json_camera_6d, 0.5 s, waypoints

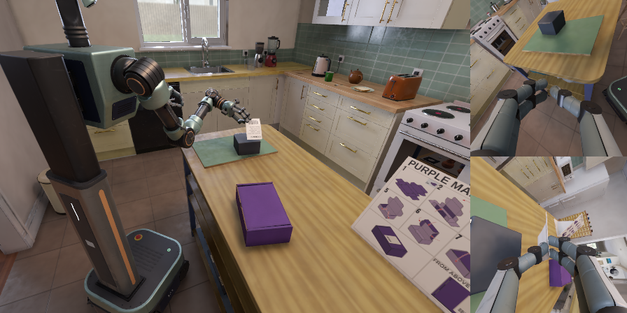R 60 -184 1137, 79 55 -28, 9 -55 -83, 0, tips 0 -7 145, 12 5 146, -12 5 147. L -337 -323 1395, 75 67 4, -60 70 -39, 3, tips 0 11 145, 12 -10 146, -12 -10 147. Base. Camera 1473, 3 -85 -52
{"right": {"position": [0.060, -0.184, 1.137], "rotation": [0.610, -0.631, 0.479, 0.090, -0.546, -0.833], "gripper": 0.000, "thumb": [0.000, -0.007, 0.145], "index": [0.012, 0.005, 0.146], "middle": [-0.012, 0.005, 0.147]}, "left": {"position": [-0.337, -0.323, 1.395], "rotation": [0.291, -0.267, -0.919, -0.600, 0.697, -0.393], "gripper": 0.003, "thumb": [0.000, 0.011, 0.145], "index": [0.012, -0.010, 0.146], "middle": [-0.012, -0.010, 0.147]}, "base": [0.000, 0.000, 0.000]}

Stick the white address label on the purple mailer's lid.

{"right": {"position": [0.061, -0.184, 1.137], "rotation": [0.610, -0.631, 0.479, 0.090, -0.545, -0.834], "gripper": 0.000, "thumb": [0.000, 0.005, 0.138], "index": [0.012, -0.005, 0.141], "middle": [-0.012, -0.007, 0.141]}, "left": {"position": [-0.337, -0.323, 1.394], "rotation": [0.292, -0.266, -0.918, -0.601, 0.696, -0.393], "gripper": 0.003, "thumb": [0.000, 0.011, 0.146], "index": [0.012, -0.010, 0.147], "middle": [-0.012, -0.010, 0.147]}, "base": [-0.013, -0.030, -0.213]}
